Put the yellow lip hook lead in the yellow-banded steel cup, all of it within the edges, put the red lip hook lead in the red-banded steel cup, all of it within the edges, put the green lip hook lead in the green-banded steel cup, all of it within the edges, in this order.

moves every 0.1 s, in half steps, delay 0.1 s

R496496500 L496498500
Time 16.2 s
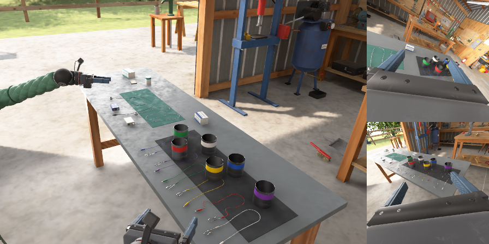C529 R495637376535523591594487467110e385705292 L413633592598511514516473405110e244674608

hold
R498496502500500498500
R498498506498498496500
R498500508496498494500
R499500512496496490500
R499500516493496488500
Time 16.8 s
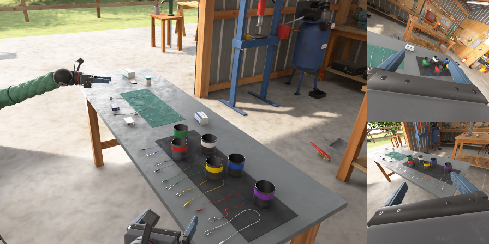C529 R496638377534524591594484469110e385705292 L413633592598511514516473405110e244674608

R501502518491494486500
R501504520491494482500
R501506524489492481500
R501506528487490479500
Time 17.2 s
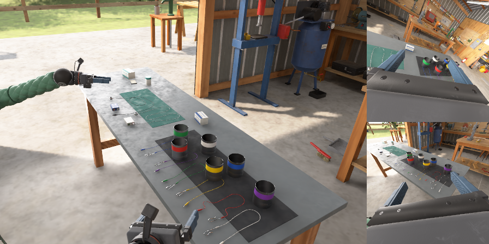C529 R496639381533525591593473474110e388704293 L413633592598511514516473405110e244674608

R501504530487490477500
R502506534487490473500
R502508536485488471500e527498513
R502510538482486469500e529496513
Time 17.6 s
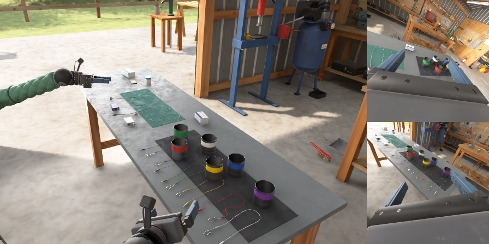C529 R498641387531528591588455484110e391704294 L413633592598511514516473405110e244674608

R502508540482484467500e529494511
R500510542482484465500e531492510
R500510542480482463500e530492508
R500510546480480461500e535488510
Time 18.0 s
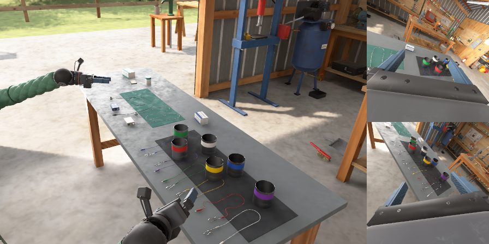C529 R498644396528533590575434501110e396703297 L413633592598511514516473405110e244674608

R500512548480480459500e533488510
R498514548478478457500e533490512
R498514548478476455500e535488512
R498512548478476453500e535484512
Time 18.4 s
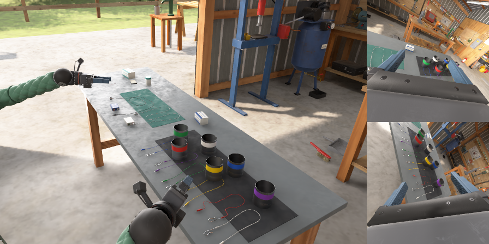C529 R499648406525539589549416523110e403702299 L413633592598511514516473405110e244674608

R497514550476474451500e537484512
R495514550476472451500e537484512
R494516548476470451500e537484512
R494514548475468449500e537482512
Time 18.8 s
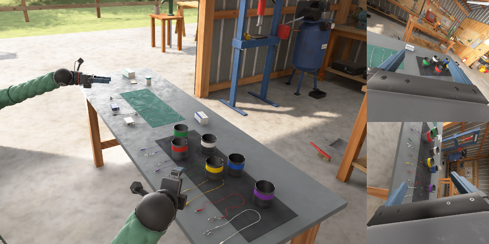C529 R499651417523546586511411544110e409699302 L413633592598511514516473405110e244674608

R494516548475468447500e535480512
R492516548475466447500e535480512
R492516544475464447500e535480512
R492516542475464447500e535478512
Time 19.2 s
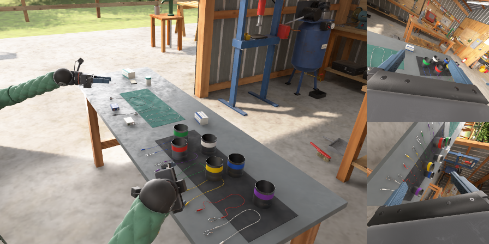C529 R499656428521553582465425557110e416696304 L413633592598511514516473405110e244674608

R492516542473462445500e537476512
R492516540473460445500e537476514
R492518538473460447500e535476514
R492518536473460447500e533474512
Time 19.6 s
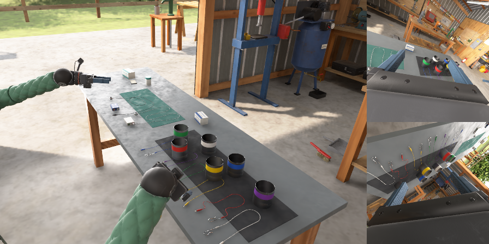C529 R498660437521560577425459552110e422691306 L413633592598511514516473405110e244674608

R490518533473458447500e531474512
R490518531473456447500e531476512
R491518528473456449500e531474512
R493518526471456449500e531474512
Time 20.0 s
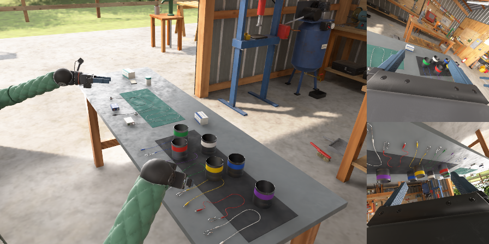C529 R497665444522566571404502528110e428686308 L413633592598511514516473405110e244674608

R493518524472456451500e529474513
R491518520472456451500e527476513
R493518518472454453500e525478511
R493520516472454455500e525478511
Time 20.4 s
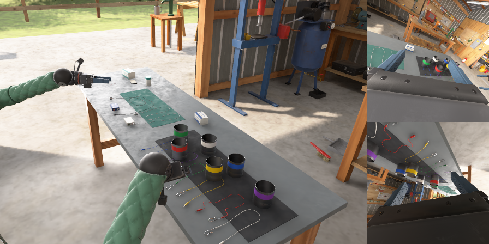C529 R496670450525572564408539492110e433681310 L413633592598511514516473405110e244674608

R495518514472456457500e525476511
R495516510474458459500e521480511
R496514508474456461500e519482511
R496516506472456461500e519484513
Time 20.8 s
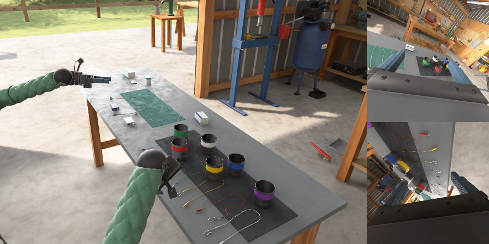C529 R495674453528576558434559454110e437675310 L413633592598511514516473405110e244674608

R496516504472460463500e519484513
R496514504474460465500e517486511
R498514502474460467500e515488511
R498512500474462469500
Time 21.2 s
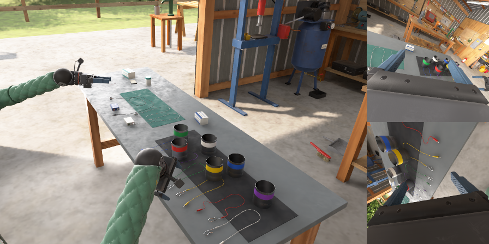C529 R495679454532579551471560426110e440670310 L413633592598511514516473405110e244674608

R498512498475464471500
R498510498477466473500
R498510498477468475500
R498510496477468477500
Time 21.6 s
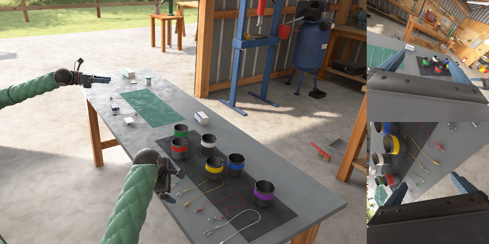C529 R495682454536581546505547412110e442664310 L413633592598511514516473405110e244674608

R498510496479470479500
R500508494481472481500
R500506494481474481500
R500506494481476483500
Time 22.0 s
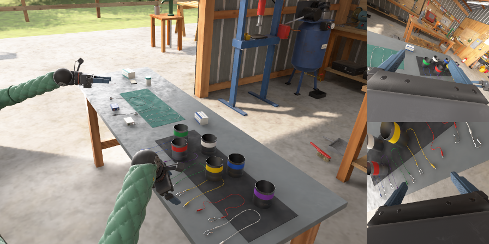C529 R496685453540582541532529410110e443661310 L413633592598511514516473405110e244674608

R500506496483480485500
R500504496485480487500
R498504494487482489500
R498502494490484491500
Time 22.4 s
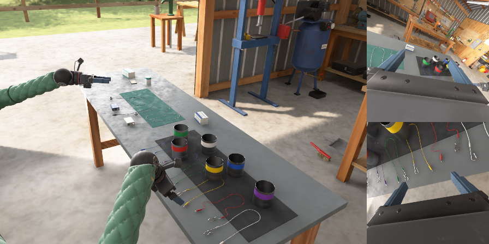C529 R496687452543583537549513414110e444659310 L413633592598511514516473405110e244674608

R498502496490488493500
R498500498492490492500
R498500498494492494500
R498498498496494496500
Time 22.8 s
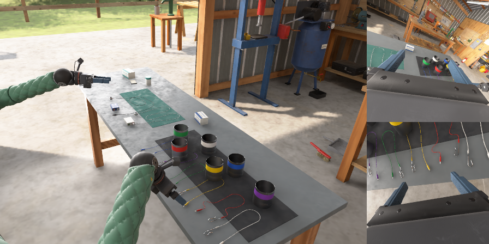C529 R496688452544583535558503419110e444657310 L413633592598511514516473405110e244674608

R498498498496496498500
R498498498498498498500
hold
hold
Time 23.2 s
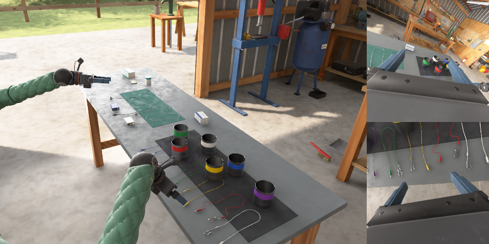C529 R497688451545583534561500421110e445657310 L413633592598511514516473405110e244674608

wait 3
R494494500
R494492498
hold
hold
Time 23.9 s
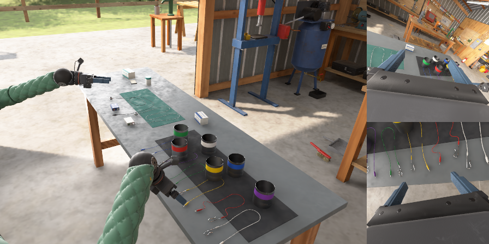C529 R496688451545583534561500421110e445657310 L413633592598511514516473405110e244674608

hold
R502504506500502500460
R509510512500502500460
R519524519500504500460
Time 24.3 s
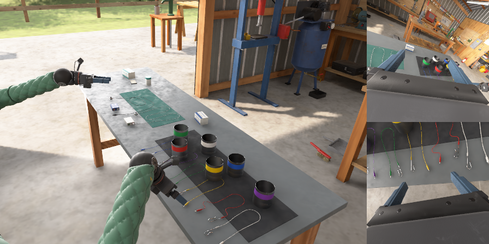C529 R497689452545583534561500420110e445657310 L413633592598511514516473405110e244674608

R529534527500506500500
R540546538500508498460
R544554542500508498460
R538552534500508498475
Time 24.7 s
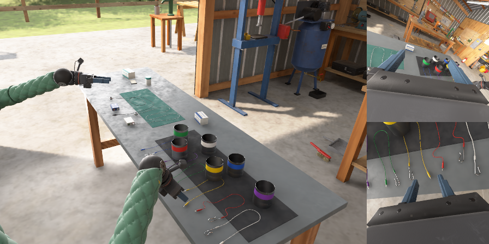C529 R504698459546583532557500418039e447668318 L413633592598511514516473405110e244674608

R525546523
R515532513
R506522506
R502508502
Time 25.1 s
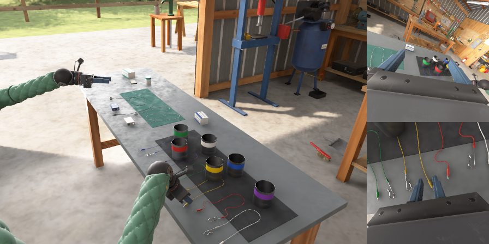C529 R510708463548583531555499416024e448677326 L413633592598511514516473405110e244674608

hold
R498496500
hold
R498498500
R496500500502500500500
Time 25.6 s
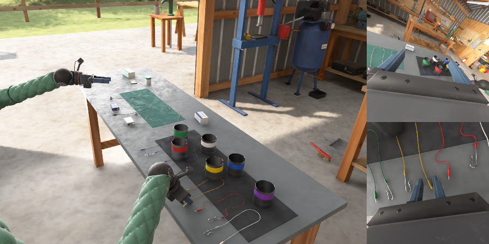C529 R510709463548582531555499416024e448677326 L413633592598511514516473405110e244674608

R496504500
R498506498
R498506498500502500500
R498506500
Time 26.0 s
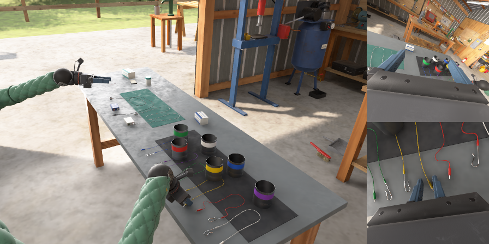C529 R510710463548582531555500416024e447678326 L413633592598511514516473405110e244674608

R498496500500500500500
hold
hold
hold
hold
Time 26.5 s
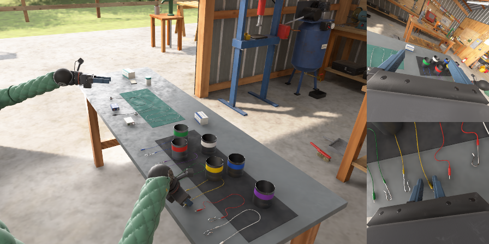C529 R510710463548582531554500416024e447678326 L413633592598511514516473405110e244674608

hold
R498496500500500500476
hold
hold
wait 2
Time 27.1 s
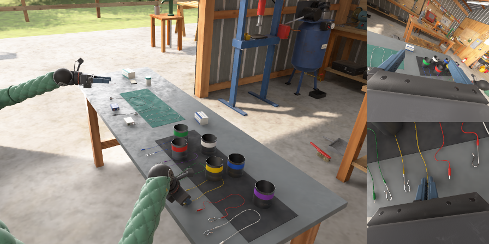C529 R510710463548582531554500416005e447678326 L413633592598511514516473405110e244674608

hold
R496486498
R498472500
R506452506
R519438513
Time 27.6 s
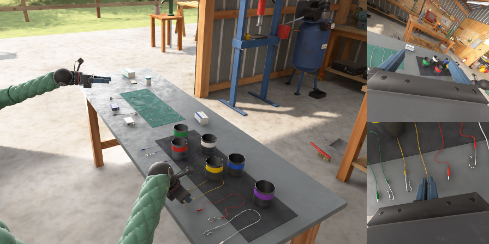C529 R511707464548582531554500416005e448677326 L413633592598511514516473405110e244674608

R537432524
R554434535
R568438543
R576442546
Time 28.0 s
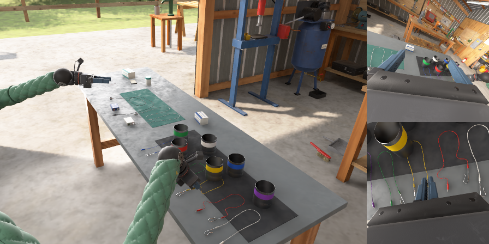C529 R520693470547583531554501416005e453676335 L413633592598511514516473405110e244674608

R581442550500500498500e535510598
R581444550e533508600
R581446550
R579446548
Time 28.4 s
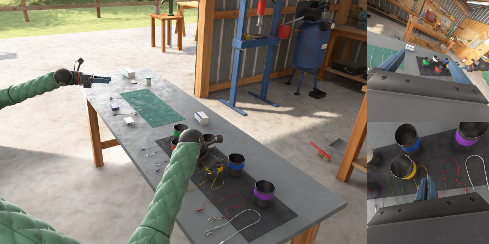C529 R538682480547583531554500416005e460677353 L413633592598511514516473405110e244674608

R581444550
R579444548502500496500
R576440542
R570432535
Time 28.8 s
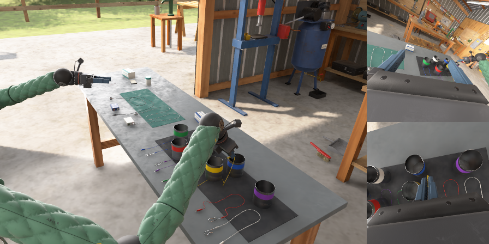C529 R556671491548582532555500416005e467672371 L413633592598511514516473405110e244674608

R559422519
R550412505
R544400496
R531402488
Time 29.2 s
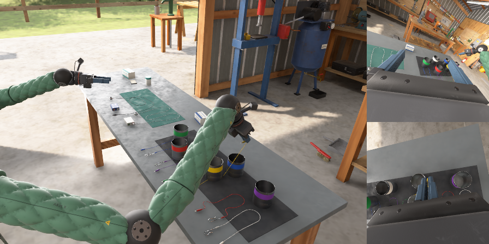C529 R569655495548582532555500416005e471662384 L413633592598511514516473405110e244674608

R509408484
R483424483500500498500
R449440481
R421458478e497510478
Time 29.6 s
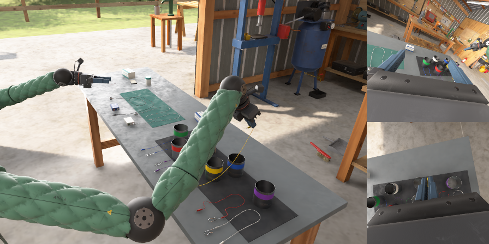C529 R569637492549581532555500416005e474653387 L413633592598511514516473405110e244674608

R403466477502500500500e493522470
R397472479502500500500
R393474479
R391474477
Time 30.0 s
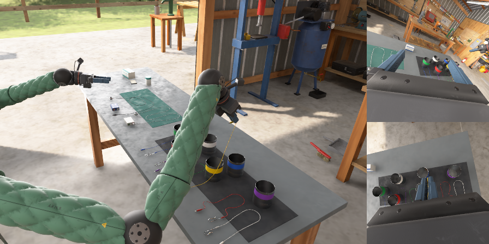C529 R549630487550580532554500416005e473655377 L413633592598511514516473405110e243673607

R393472477
R395472479
R395472479500500500500
R395472479e500476468
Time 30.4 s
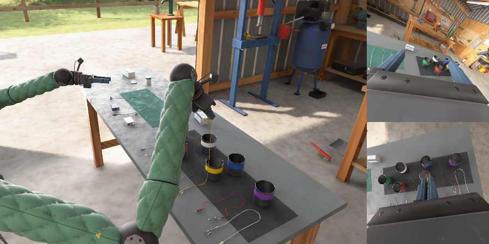C529 R526625483550580532554500416005e471656369 L413633592598511514516473405110e244674607

R401464479e502464468
R413452480e505450472
R435434489e510442492
R460418494e512430501
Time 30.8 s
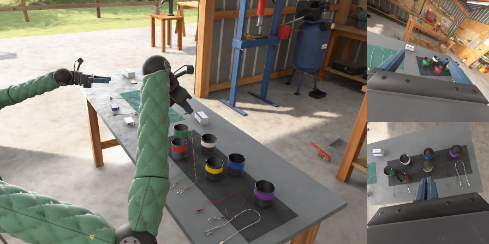C529 R507617479551580532554499416005e471648360 L413633592598511514516473405110e244674608

R480406497502500498500e513436515
R494398498506500494500e511446525
R504402506506498492500e511446527
R513408511506500492500e509442526
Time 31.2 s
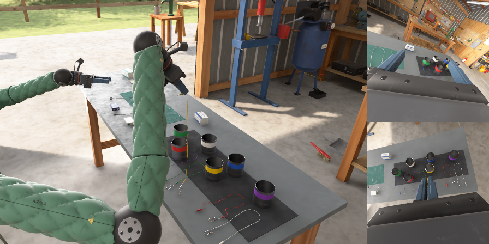C529 R504597478552578534554500416005e473634361 L413633592598511514516473405110e244674607

R525416519506500492500
R535416526506500492500
R542430532504500492500
R546430538506500492500
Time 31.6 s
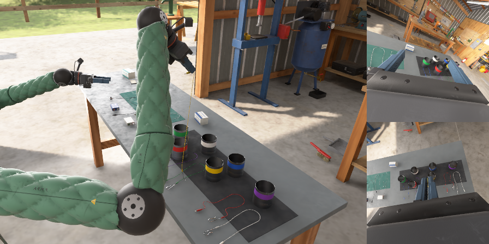C529 R511579483556574537554500416005e475623368 L413633592598511514516473405110e244674607

R548446538
R548460534504500496500
R546478534502500496500
R546488534
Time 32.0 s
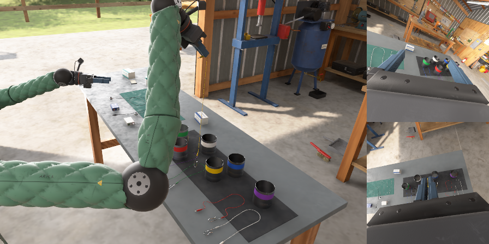C529 R522569491559571539555500416005e477617379 L413633592598511514516473405110e244674608

R548496536
R548498536
R546498534
R540496530502500498500
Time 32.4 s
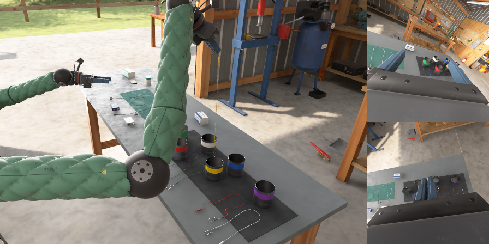C529 R533569499559571538555500416005e477615387 L413633592598511514516473405110e244674607

R531496522
R521496515
R508496506
hold
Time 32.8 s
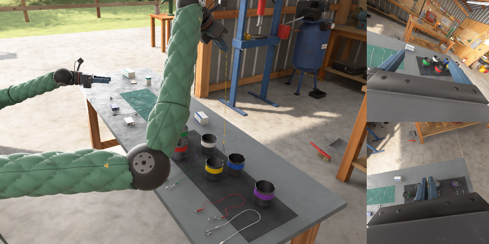C529 R539569504559571539555500416005e477613393 L413633592598511514516473405110e244674608

hold
R498498498
hold
hold
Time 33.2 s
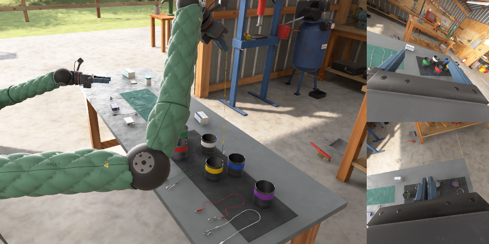C529 R539569504560570539555500416005e477614393 L412633592598511514516473405110e243674608

R498498498
hold
hold
hold
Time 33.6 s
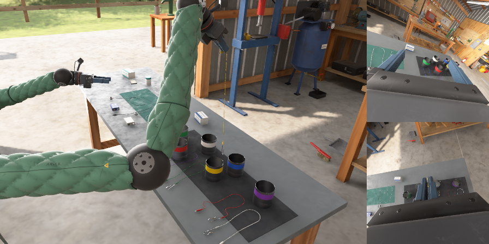C529 R539569504560570539555500416005e477614393 L413633592598511514516473405110e244674608

R498496498
hold
hold
hold
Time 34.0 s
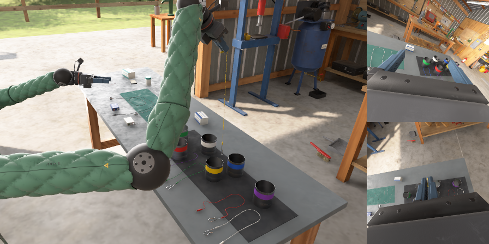C529 R539569504559570539555500416005e477614393 L413633592598511514516473405110e244674608

hold
hold
hold
hold
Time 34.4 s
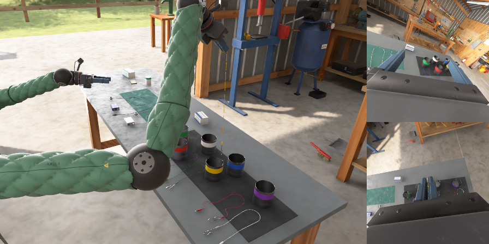C529 R539569504560570539555500416005e477614393 L413633592598511514516473405110e244674608

hold
hold
hold
hold
